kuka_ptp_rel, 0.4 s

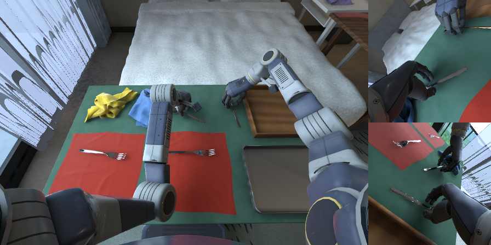R joints 27 65 -61 34 88 -89 -98, 562 -221 822, 1 -3 -100, -13 99 -3, 20, tips 15 29 124, 24 65 125, 6 65 125, -10 40 66, -21 39 60. L joints -53 34 46 83 -12 -72 -19, 525 0 822, 0 0 -100, -91 41 0, 20, tips 15 -30 125, 24 -65 126, 7 -64 126, -10 -41 66, -22 -39 59. Torso joints 550. Base. Head 0 57. Camera 74 -1 1402, 56 0 -83, 0 -100 0

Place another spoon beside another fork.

R: GRIP(7.7)
R: SET_thumb({thumb_x 0.1, thumb_y 4.1, thumb_z 0.0})
R: SET_index({index_x 0.0, index_y -4.4, index_z 0.1})
R: SET_middle({middle_x 0.0, middle_y -4.6, middle_z 0.1})
L: GRIP(3.5)
L: SET_thumb({thumb_x 0.1, thumb_y -5.3, thumb_z 0.0})
L: SET_index({index_x 0.1, index_y 6.2, index_z 0.1})
L: SET_middle({middle_x 0.0, middle_y 6.8, middle_z 0.1})
